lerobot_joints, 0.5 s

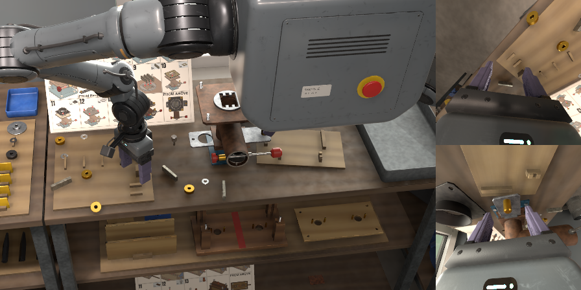R joints 23 22 -46 77 -60 -28 12, 413 -38 889, 1 50 -86, -100 1 0, 70. L joints 43 69 -95 114 -47 -33 66, 252 338 912, 0 0 -100, 83 55 0, 65. Torso joints 633. Base. Camera -872 362 2075, 71 -15 -69, -17 -99 4
{"right_j1.pos": 22.5, "right_j2.pos": 22.1, "right_j3.pos": -45.9, "right_j4.pos": 77.3, "right_j5.pos": -60.1, "right_j6.pos": -28.0, "right_j7.pos": 12.1, "right_grip.pos": 74, "left_j1.pos": 43.1, "left_j2.pos": 69.3, "left_j3.pos": -95.1, "left_j4.pos": 114.4, "left_j5.pos": -47.2, "left_j6.pos": -32.8, "left_j7.pos": 66.3, "left_grip.pos": 69, "t1.pos": 632.5, "forward.pos": 0.0, "left.pos": 0.0, "turn_left.pos": 0.0}

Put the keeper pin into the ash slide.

{"right_j1.pos": 22.5, "right_j2.pos": 26.0, "right_j3.pos": -43.0, "right_j4.pos": 84.8, "right_j5.pos": -66.2, "right_j6.pos": -28.0, "right_j7.pos": 18.1, "right_grip.pos": 74, "left_j1.pos": 43.1, "left_j2.pos": 69.2, "left_j3.pos": -95.1, "left_j4.pos": 114.4, "left_j5.pos": -47.3, "left_j6.pos": -32.9, "left_j7.pos": 66.3, "left_grip.pos": 69, "t1.pos": 632.5, "forward.pos": 0.0, "left.pos": 0.2, "turn_left.pos": 0.0}
